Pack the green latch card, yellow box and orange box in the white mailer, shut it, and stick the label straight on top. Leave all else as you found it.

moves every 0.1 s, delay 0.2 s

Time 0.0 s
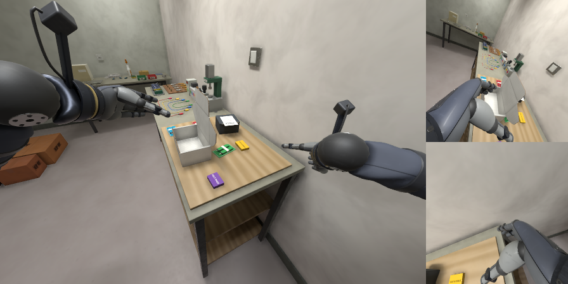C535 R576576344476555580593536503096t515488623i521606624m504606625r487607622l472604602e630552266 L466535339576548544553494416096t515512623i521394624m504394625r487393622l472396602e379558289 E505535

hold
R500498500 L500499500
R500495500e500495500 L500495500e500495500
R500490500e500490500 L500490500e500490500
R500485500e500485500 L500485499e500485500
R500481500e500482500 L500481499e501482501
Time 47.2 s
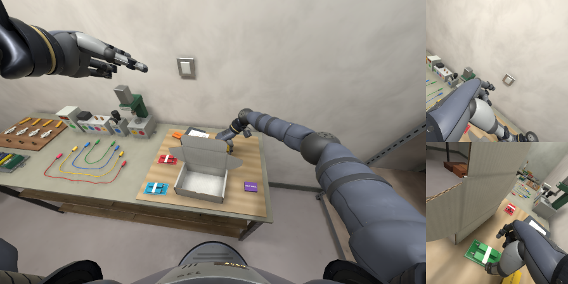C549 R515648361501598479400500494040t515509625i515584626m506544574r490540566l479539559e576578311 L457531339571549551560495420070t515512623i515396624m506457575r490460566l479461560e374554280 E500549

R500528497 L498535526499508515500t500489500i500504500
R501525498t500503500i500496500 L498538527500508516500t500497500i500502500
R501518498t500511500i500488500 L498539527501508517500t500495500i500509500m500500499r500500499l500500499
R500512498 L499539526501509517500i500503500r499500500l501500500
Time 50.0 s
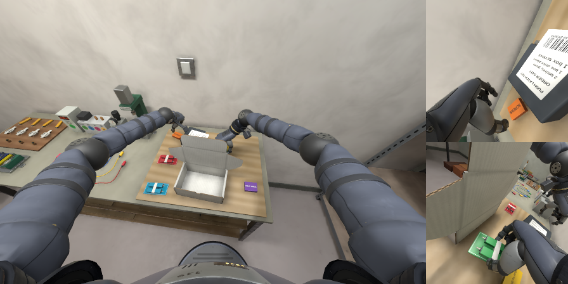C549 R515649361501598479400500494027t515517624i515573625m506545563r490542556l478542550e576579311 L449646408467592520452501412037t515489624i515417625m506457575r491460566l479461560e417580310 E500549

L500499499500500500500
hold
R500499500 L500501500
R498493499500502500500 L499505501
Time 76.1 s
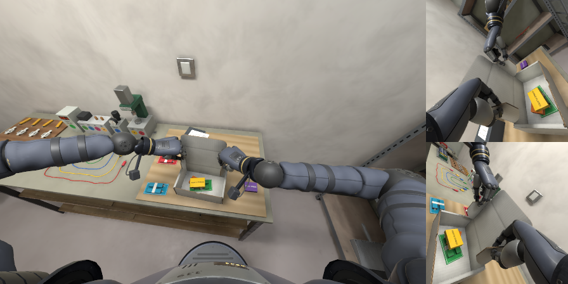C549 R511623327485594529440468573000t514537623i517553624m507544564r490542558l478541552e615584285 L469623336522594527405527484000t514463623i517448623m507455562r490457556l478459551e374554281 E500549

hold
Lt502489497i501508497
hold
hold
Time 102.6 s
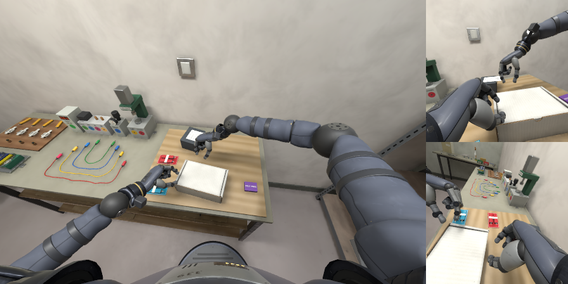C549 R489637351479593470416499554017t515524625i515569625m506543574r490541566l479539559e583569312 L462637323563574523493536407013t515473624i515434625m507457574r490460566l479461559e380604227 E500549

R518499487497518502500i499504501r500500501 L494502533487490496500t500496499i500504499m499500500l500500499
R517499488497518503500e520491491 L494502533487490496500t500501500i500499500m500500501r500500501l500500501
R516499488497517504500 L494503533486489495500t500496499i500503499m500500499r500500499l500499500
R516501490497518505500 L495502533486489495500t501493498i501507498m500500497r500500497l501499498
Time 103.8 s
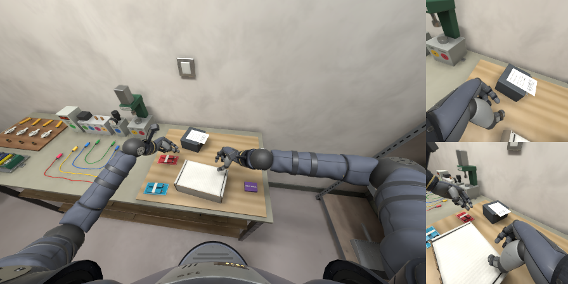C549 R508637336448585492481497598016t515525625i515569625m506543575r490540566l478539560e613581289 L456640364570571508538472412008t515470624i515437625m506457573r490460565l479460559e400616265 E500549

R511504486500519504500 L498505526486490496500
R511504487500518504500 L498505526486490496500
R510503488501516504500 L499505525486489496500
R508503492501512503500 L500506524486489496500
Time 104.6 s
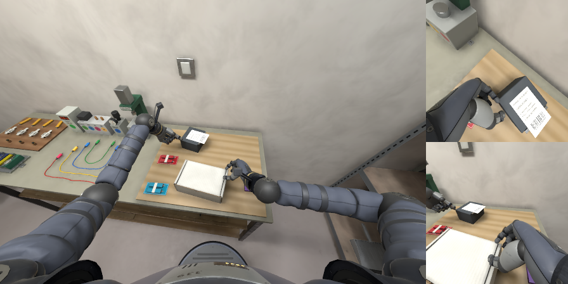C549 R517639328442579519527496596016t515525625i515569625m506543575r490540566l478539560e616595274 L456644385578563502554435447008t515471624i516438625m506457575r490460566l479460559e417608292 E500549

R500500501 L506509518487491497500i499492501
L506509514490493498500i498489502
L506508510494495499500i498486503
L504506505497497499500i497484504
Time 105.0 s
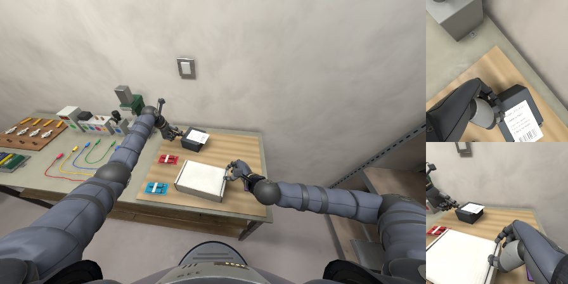C549 R517639328441578520528496596016t515525625i515569625m506543575r490540566l478539560e616596274 L458646394581559502556424469005t515471624i517445623m506457575r490460566l479460559e427598304 E500549

Li497482504
Li497480505
Li497479505
Li496477505
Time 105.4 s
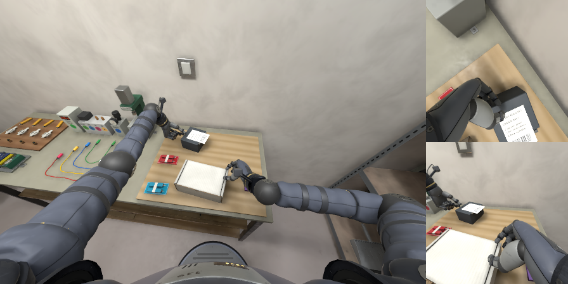C549 R517639328441579520528496596016t515525625i515569625m506543575r490540566l478539560e616596274 L459647397582558502556421476005t515471624i517445622m506457575r490460566l479460559e431592309 E500549

Li496475504
R501502503 Li496474504
R501503504 Li496473504
Li496471504
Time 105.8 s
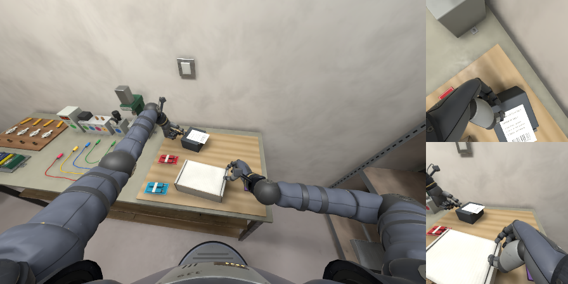C549 R517639328441578520528496596016t515525625i515569625m506543575r490540566l478539560e616596274 L459646397582558503556421476006t515471624i516443623m506457575r490460566l479460559e431592309 E500549

R500501504 Li496470503
Li496469503
Li496468502
L503511502i496467502
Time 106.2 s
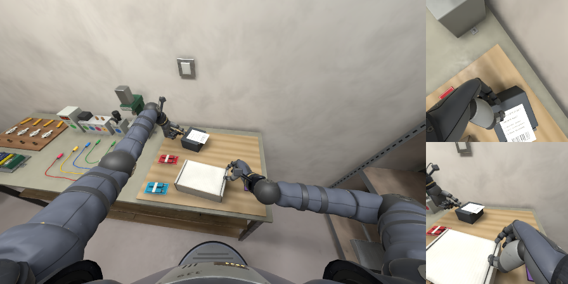C548 R517639328441578520528496596016t515525625i515569625m506543575r490540566l478539560e616596274 L459646397582558503556421476006t515471624i516442624m506457575r490460566l479460559e431592309 E500549

L508511502
R500502503 L514511502i496466502
Re500497503 L522512503i496466502
L529513503t500495500i498488503
L533515503i500498501
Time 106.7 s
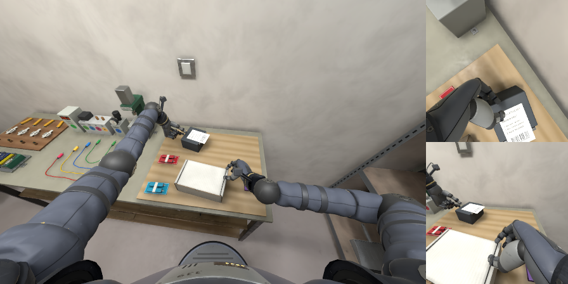C548 R517639329442579521528496596016t515525625i515569625m506543575r490540566l478539560e616596275 L460645397581558503557421476008t515471624i516439624m506457575r490460566l479460559e431592310 E500549

R504502504499500500500 L531516501499502499500t500495500i500503500
L519510500t500496500i500500501
L508507498t500496500i499498502
R498500501 L506505497t500496500i500498502
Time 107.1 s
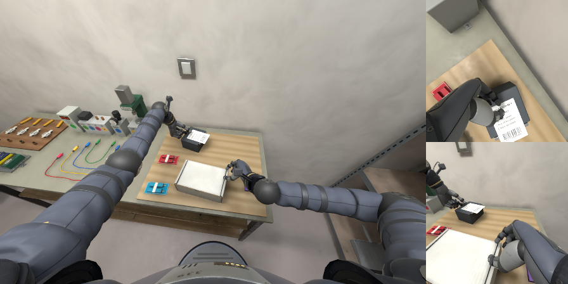C549 R517640328442579520528496596016t515525625i515569625m506543575r490540566l478539560e616595274 L468646397581559503557422476000t515466624i517446623m506457575r490460566l479460559e436592309 E500549

L506503497t500496500i500500502
L507502498t500496500i500501501
R502500500 L507501498t500496500i500503500
Lt500496499i500504499m500500499
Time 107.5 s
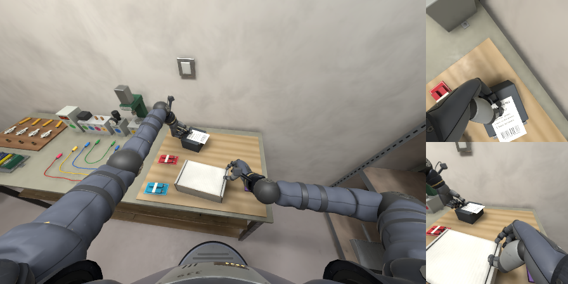C549 R517639328442579520528496596016t515525625i515569625m506543575r490540566l478539560e616595274 L469646397581559502557422475000t515461624i517447625m506457575r490460566l479460559e436592309 E500549

L506500497t501492497i502509497m500501497r500499498l500500498
L507494497t500494498i501506498m500501497r500500497
L509485497t501495499m500501497r500500497l500500497
L508476497t500496499m500500497r500500497
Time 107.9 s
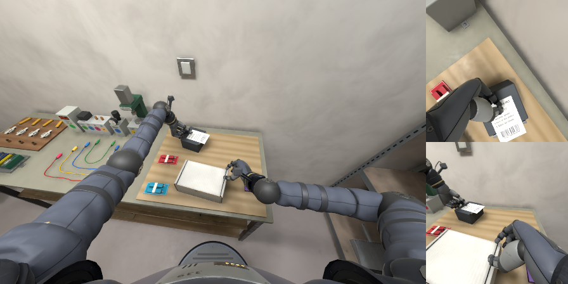C549 R517639328442579520528496596016t515525625i515569625m506543575r490540566l478539560e616595274 L469645397581559502557422475000t515459624i517448626m506456576r490460565l479460559e436592308 E500549

L505470497m500500497l500499498
L505468497i501504499m500500497r500499498
L505469497m500500497
L505474497
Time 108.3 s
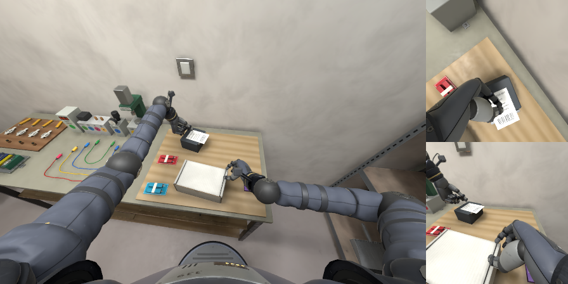C549 R517639328442579520528496596016t515525625i515569625m506543575r490540566l478539560e616595274 L472636396581558502557421476000t515459625i517448625m506456571r490460561l478460556e434593308 E500549

L505481498e496495503
L503491499
L500497500
hold
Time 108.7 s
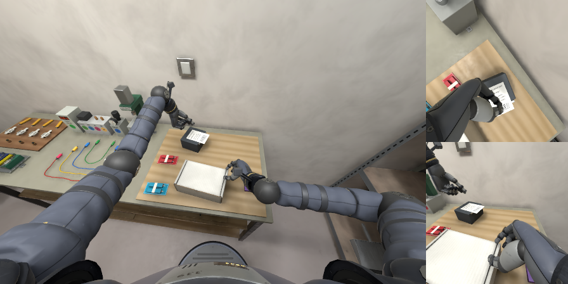C549 R517639328442579520528497596016t515525625i515569625m506543575r490540566l478539560e616595274 L474625394581558502557421476000t515459625i517448626m506456568r490459560l478459555e433592309 E500549

hold
R500496503500498499500t500505500i500495500 L500499499502502500500t500497498
R499492507499495498500t500506499i501495499m500500499l501500499 L500498498504504501500t500502499i499498500m500500501r500500502l501501501
R499486516498491496500t500503500i500497500m499500500l501500500 L499499494506508501500t500511500i499488501m500500504l501501503
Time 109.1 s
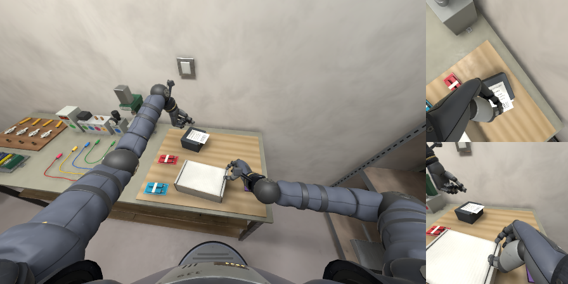C549 R517639328442579520528496596016t515525625i515569625m506543575r490540566l478539560e616595274 L474624394582558502556421476000t515459625i517448626m506456568r490459560l478459555e433591309 E500549

R498482525497488495500t500503499i500497499l500500499 L498500490509511501500t500516500i498482500m500500506l500502503
R498480534497485496500t500506499i500493499m500500498r500500498l500500498 L497502486511513501500m500500502r499500502
R498482539498483497500t500501500i500498500m500501500r499500500l500501500e498464525 L496505483512514501500m500500502l500500502
R498485542499482498500t500504499i500496499m500500499r500500499l500500499e495465525 L497507480512514501500r500500502
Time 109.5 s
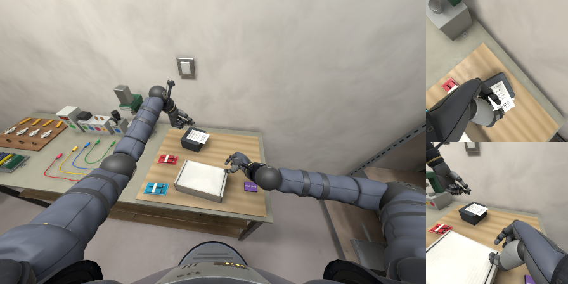C549 R517634334444582511516498599009t515530624i515565625m506543574r490540566l479539560e616588280 L474624392581559499554425463006t515469624i516438626m506456572r491459562l479461558e430595306 E500549

R498487541500482499500t500496501i500504501m500500501r500500501l500500501 L497508478512514501500r500500502
R497491539502482500500m500500501 L496508477512514501500
R497495537504483500500 L496508477512514501500
R496499532507484501500 L497508478512514502500r500500501
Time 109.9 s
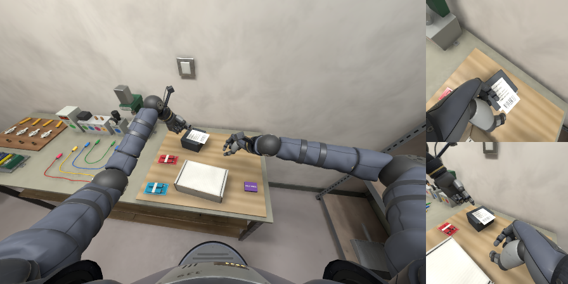C549 R516628351446584495490500599004t515533623i516561625m506543573r490540565l478539559e614574290 L472626383579561493545434440018t515476624i515430626m506456574r490459565l479461560e422604297 E500549

R495501528509485501500i499500500 L497507478512514502500t500499500
R495505524511487502500 L497506478512514501500
R495507521513488502500 L497506478512514501500
R494510516515489502500 L497506477512514502500
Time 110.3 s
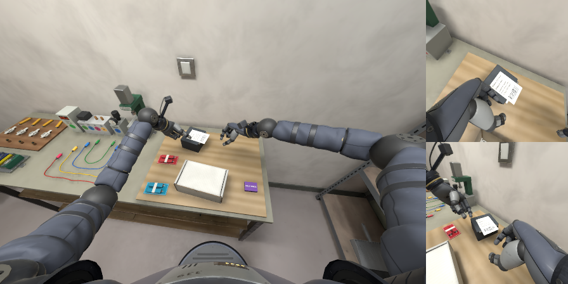C549 R515627365447584489467491594010t515529625i516564626m506544574r490540566l478539559e608566298 L471630374575565488532448421018t515476624i515430626m506456574r490459566l479461560e414611287 E500549

R493511513516490502500 L497506477512514502500
R493513511516491502500 L497506478512514501500
R493513509517492502500 L497506478512514501500
R493514508517493502500 L497506477512514502500
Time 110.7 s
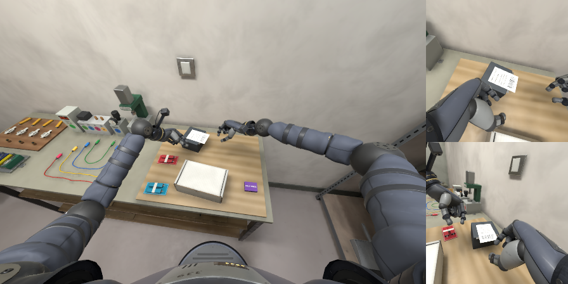C549 R512630373446584498453471583010t515529625i515564626m506544574r490540566l478539559e603578298 L469633364571569485515464408017t515476624i515430626m506456574r490459566l479461560e407614277 E500549

R493514507517494502500 L497506476512514502500
R492514505518495502500 L498506476512514502500
R491514504518495502500 L498506477512514501500
R491514504518496502500 L498506478512513501500
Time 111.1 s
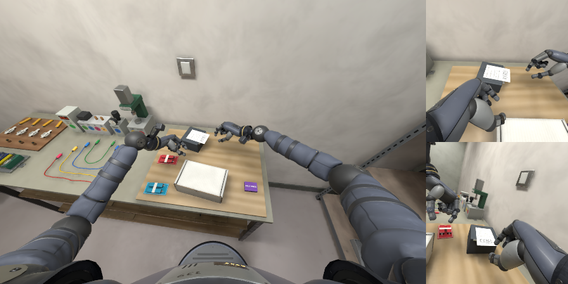C549 R509636377443581512446452569010t515529625i515564626m506544574r490540566l478539559e596595293 L467635354566574484496482402017t515476624i515430626m506456574r490459566l479461560e401616267 E500549

R491514504518496501500 L498507479511512501500
R491514503518496501500 L499505484508509501500
R492514503518497502500 L499503490505506501500
R493514503517497502500
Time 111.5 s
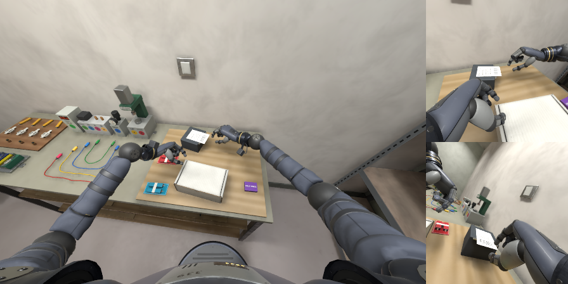C549 R505641380440575528443435550010t515529625i515564626m506544574r490540566l478539559e585610287 L466638345561578485477499403017t515476624i515430626m506456574r490459566l479461560e395616258 E500549

R493513502516497501500
R494509502512498501500 L500500500
R496507501508499501500
hold
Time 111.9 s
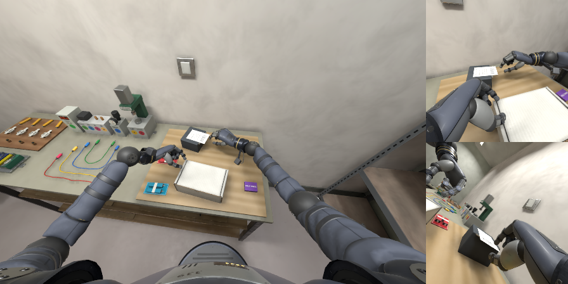C549 R502647382436564543443424530010t515529625i515564626m506544574r490540566l478539559e572617284 L466639342560579485472503404017t515476624i515430626m506456574r490459566l479461560e394615256 E500549

hold
hold
hold
hold
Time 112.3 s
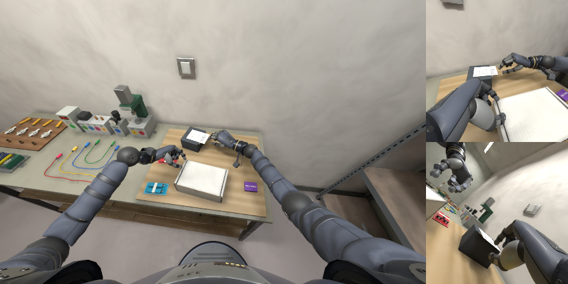C549 R501648382435560546443421524010t515529625i515564626m506544574r490540566l478539559e568618284 L466639342560579485472503404017t515476624i515430626m506456574r490459566l479461560e394615256 E500549

R499498499
R500498498
hold
hold
hold
